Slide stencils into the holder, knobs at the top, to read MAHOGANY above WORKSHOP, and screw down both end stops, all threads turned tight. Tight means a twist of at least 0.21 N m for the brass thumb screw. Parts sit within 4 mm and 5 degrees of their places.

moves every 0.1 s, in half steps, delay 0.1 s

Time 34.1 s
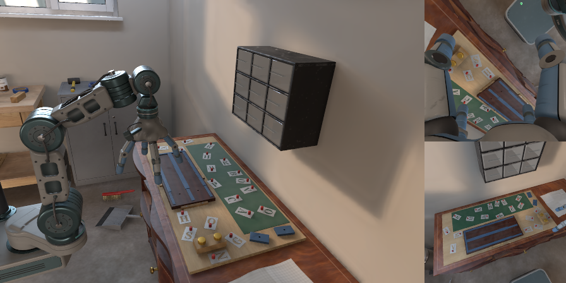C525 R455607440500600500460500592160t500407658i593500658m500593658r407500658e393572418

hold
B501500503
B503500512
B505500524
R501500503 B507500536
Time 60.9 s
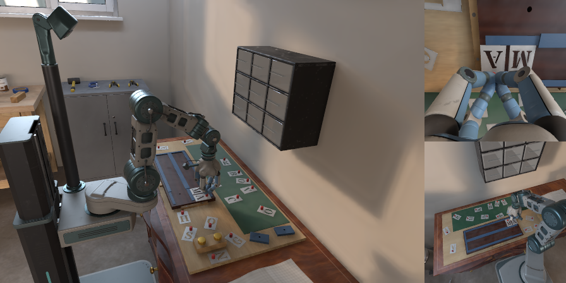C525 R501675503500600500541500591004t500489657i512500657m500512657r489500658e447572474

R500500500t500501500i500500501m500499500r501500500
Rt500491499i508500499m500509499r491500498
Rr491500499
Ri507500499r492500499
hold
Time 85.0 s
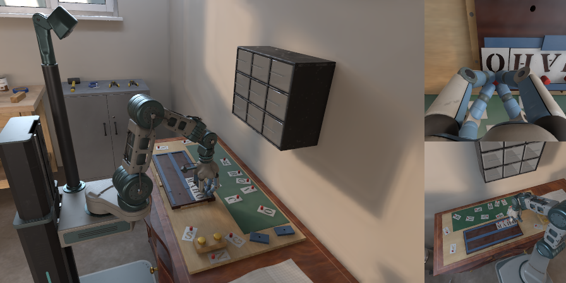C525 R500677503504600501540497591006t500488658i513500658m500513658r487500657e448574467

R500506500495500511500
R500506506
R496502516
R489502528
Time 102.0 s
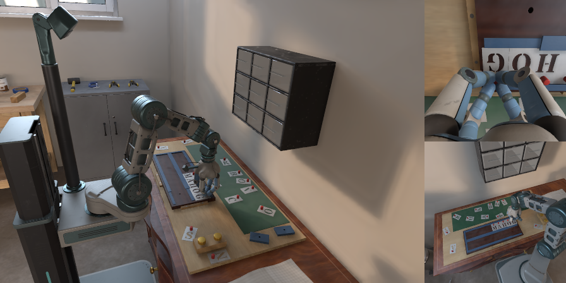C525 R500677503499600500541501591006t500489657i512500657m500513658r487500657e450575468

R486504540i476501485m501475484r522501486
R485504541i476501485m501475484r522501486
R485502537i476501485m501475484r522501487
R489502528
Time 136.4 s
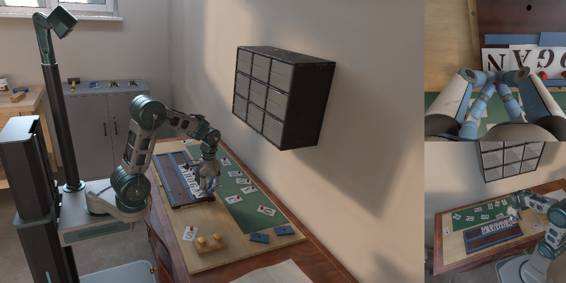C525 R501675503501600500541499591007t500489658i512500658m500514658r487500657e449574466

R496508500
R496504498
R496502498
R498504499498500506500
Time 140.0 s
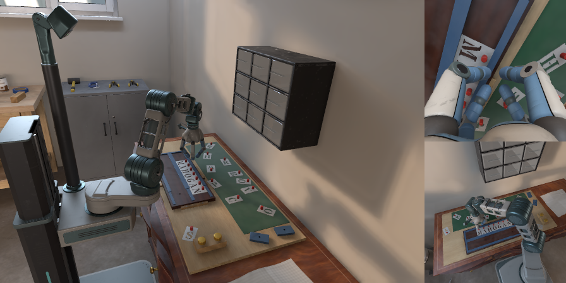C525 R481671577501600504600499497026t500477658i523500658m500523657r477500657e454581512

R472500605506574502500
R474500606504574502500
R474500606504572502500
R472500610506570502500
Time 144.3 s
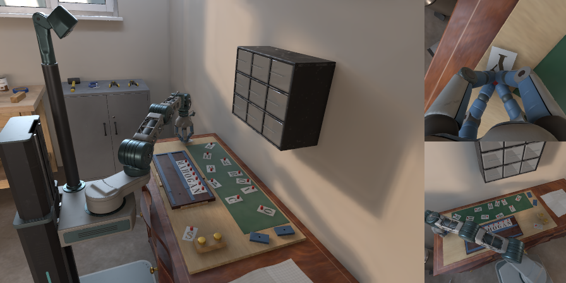C525 R465679644503600507518506402007t500488658i513500657m500514658r486500658e442614570

R510450454500486500500
R519464434500478500500t500508496m500488494e529440436
R520484424498472499500i489500494r512500494e529446425
R522496420498468499500m500487494e528452427
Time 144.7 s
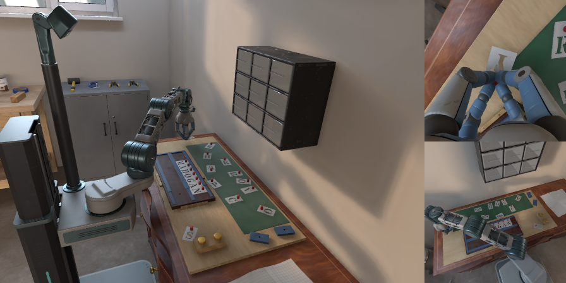C525 R468671633503600507530506405007t500488657i513500657m500514658r487500657e445604562

R519498423499464497500m500487493e521456429
R520500426499462497500
R518500430498462499500
R517500431498462499500
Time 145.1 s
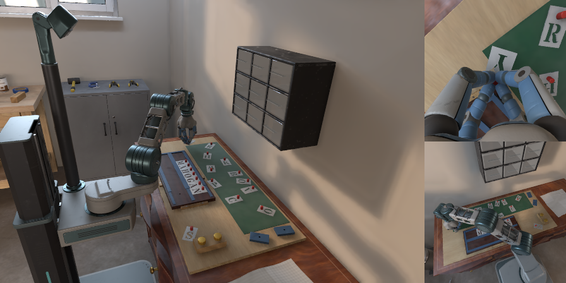C525 R472671617503600507554504416006t500488658i512500657m500514658r487500657e450595546

R516500435499462497500
R517498438497462497500
R517498438496462498500
R516500440496462498500
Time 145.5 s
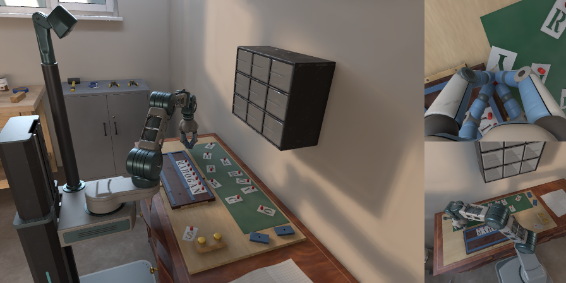C525 R476671604503600507575502434006t500488658i512500657m500514657r487500657e452589534

R515500441498460499500
R515500443498460499500
R517500444496462498500
R516498446496462498500
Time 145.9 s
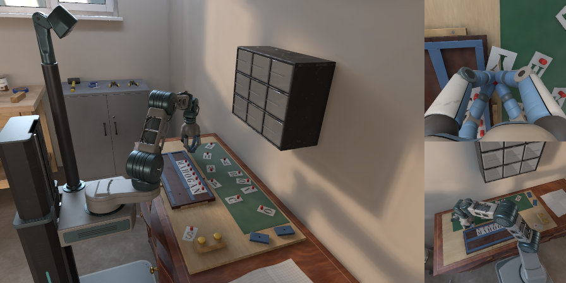C525 R479671591502600506591501459006t500488658i512500657m500514657r487500657e453585524

R516498446498462499500
R514500445498462499500
R514500445499462497500
R513500447498460499500
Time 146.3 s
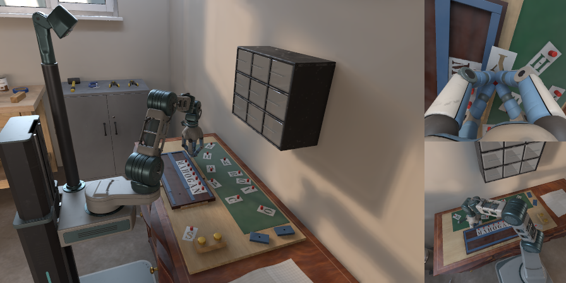C525 R482671580502600506599499486006t500488658i512500657m500514657r487500657e454582515

R516500446496460498500
R515500448496462498500
R513500447496462498500
R514498445498462499500
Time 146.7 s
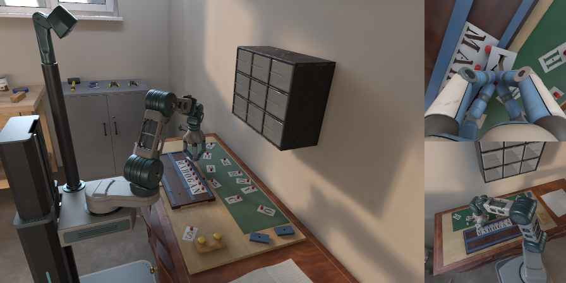C525 R485671568502600504599498514006t500488658i512500657m500514657r487500657e454579506

R514500445498460499500
R516500446498460499500
R514500445498462499500
R515498443498462499500
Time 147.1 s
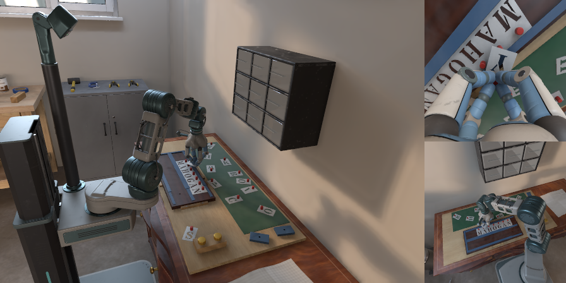C525 R488671557502600504591497542006t500488658i512500657m500514657r487500657e454577498

R515500443496460498500
R517500444496460500500
R515500441497462501500
R517500438498462499500
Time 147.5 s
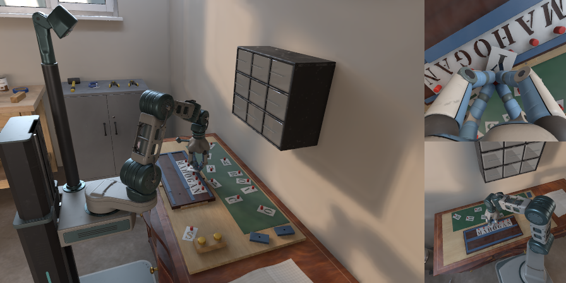C525 R491671545501600502575498566006t500488658i512500657m500514657r487500657e453576490

R516500435498462499500
R518500436498462499500
R519500434497462501500
R517500431497462501500
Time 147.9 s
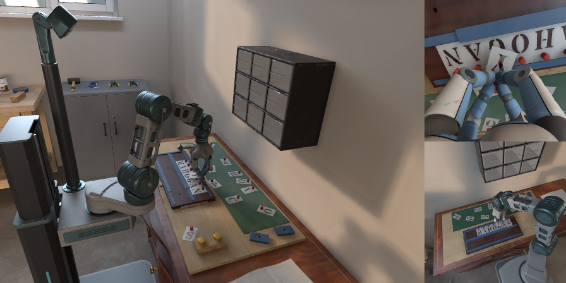C525 R494671531501600502554498584006t500488658i512500657m500514657r487500657e452575481

R518500430498462499500e492502456
R520498426498464499500
R521500422497466501500
R519504428497470501500
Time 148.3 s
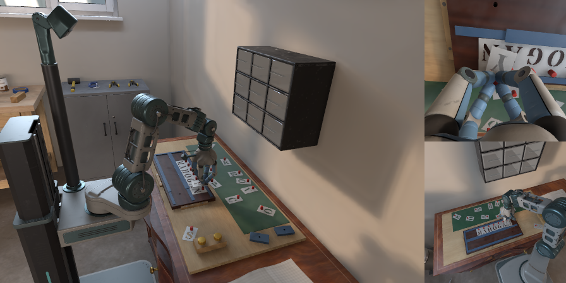C525 R498671516500600501529499596006t500488658i512500657m500514657r487500657e450575472

R518510436498476499500
R512516455498486499500
R506522474498494499500
R502516490
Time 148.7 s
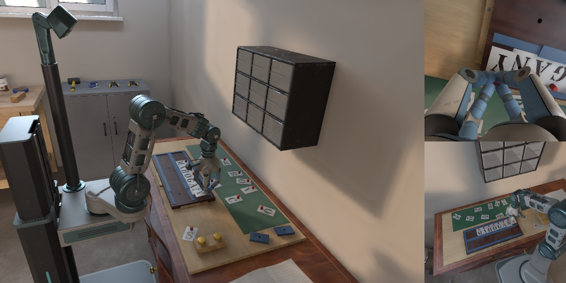C525 R501673504500600500514500599006t500488658i512500657m500514657r487500657e449574467

R502506496500500500500
hold
hold
R500506500500500506500
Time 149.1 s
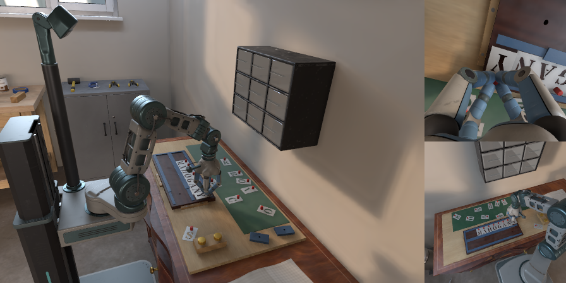C525 R501675503500600500514500599006t500488658i512500657m500514657r487500657e450575467

R501512498497498512500
R501514498
R498510499
R494504500
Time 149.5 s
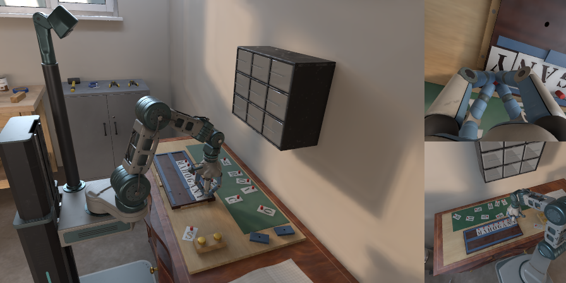C525 R501677503495600499513502599006t500488658i512500657m500514658r487500657e453576468

R494504498
R496506498498500506500
R502506501498500510500
R500506506
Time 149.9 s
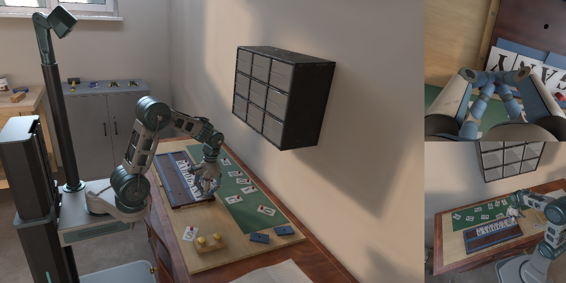C525 R501678503492600498513503599006t500488658i512500657m500514658r487500657e454576468

R496504516498500504500
R490504530
R486504540
R482504543
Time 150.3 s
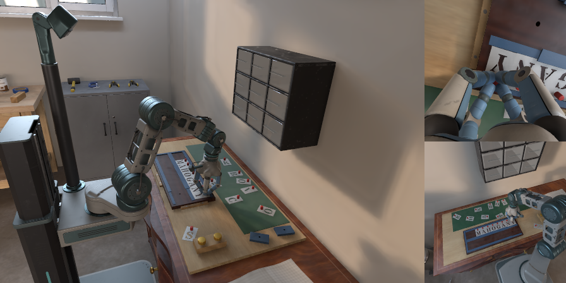C525 R500678507490599497513504599006t500488658i512500657m500514657r487500657e456577471

R485504537
R490504528
R496504516t500506497i492500496m499490495r509500496
R497504507t500502499i497500499m500497499r503500499
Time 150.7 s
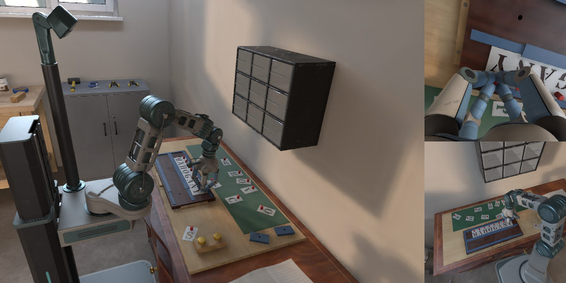C525 R497678513490599497513505599006t500488658i512500657m500514657r487500657e456577475

R498502506t500499500i501500500m500501500r499500500
Rt500497500i503500500m500503500r497500500
Rt500495500i505500500m500505500r495500500
Rt500489500i510500500m500510500r490500500
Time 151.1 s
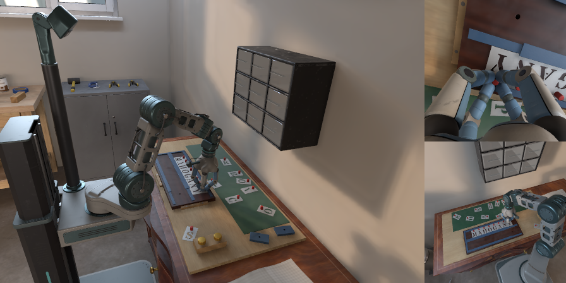C525 R497678513490599497513504599011t500486658i515500657m500516658r485500657e456577475

Rt500492500i508500500m500506500r488500500
R502500501i505500500m500505500r488500501
R502498501r489500501
R502480505m500501500
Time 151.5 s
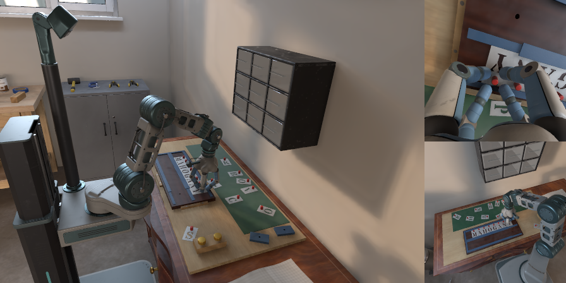C525 R497678514490599497513504599027t500477658i523500657m500523657r477500656e456577475

R504464517500506500500m500499500r494500502
R507464540496532498500m500499500r503500501
R513478564494562498500r506500501
R514490575493586497500t500501500r506500500
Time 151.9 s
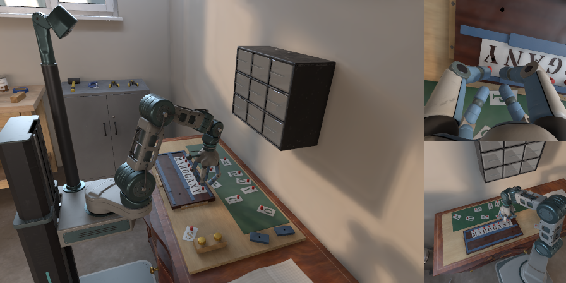C525 R498671519490599497528505596027t500477658i523500657m500523657r472500658e456576476

R515498573491598496500
R513500568492602494500
R512500565492602492500e513510542
R512500561495604491500
